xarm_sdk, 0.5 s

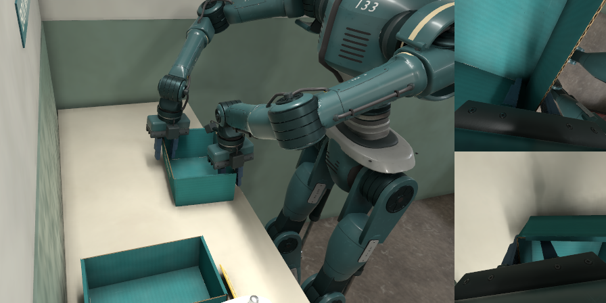R 471 -218 31, 9 -3 -100, -99 -11 -8, 34. L 334 -42 31, -7 2 -100, -99 -9 7, 35. Base. Camera 702 772 694, -33 -78 -54, -93 35 8
right.set_servo_cartesian([470.6, -218.2, 31.3, -175.1, -2.2, -84.0])
right.set_gripper_position(263)
left.set_servo_cartesian([334.0, -42.5, 30.6, 175.9, 1.7, -84.8])
left.set_gripper_position(271)
base.move(0.0, 0.0, 0.0)

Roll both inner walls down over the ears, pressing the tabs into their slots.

right.set_servo_cartesian([471.4, -241.2, 24.8, -176.1, -3.1, -94.0])
right.set_gripper_position(66)
left.set_servo_cartesian([332.6, -20.3, 24.6, 176.8, 2.5, -95.0])
left.set_gripper_position(67)
base.move(-0.1, -0.1, 0.0)
